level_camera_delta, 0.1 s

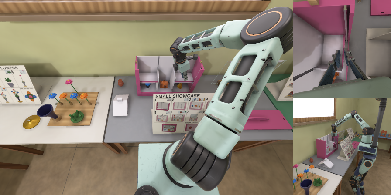R 269 611 586, 38 92 12, 30 0 -95, 17. Base. Camera 810, 0 83 56, 100 0 0

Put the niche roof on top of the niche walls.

R497495500501481498500
